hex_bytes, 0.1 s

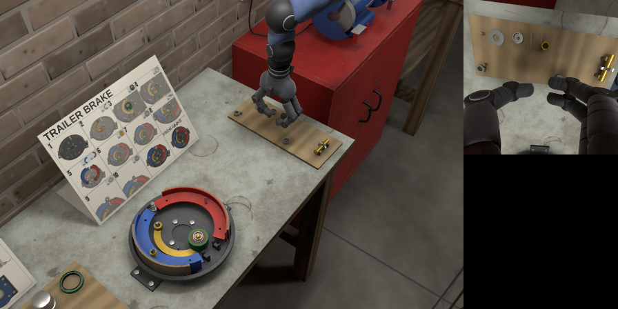R 121 1056 1095, -1 100 0, 81 0 -58, 22, tips 0 -23 159, 15 21 160, -15 22 160. Base. Camera 1140, -1 74 67, 100 1 0

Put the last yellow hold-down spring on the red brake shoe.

8E17FB8378027FC810DA9800800800800800800800800800800800800
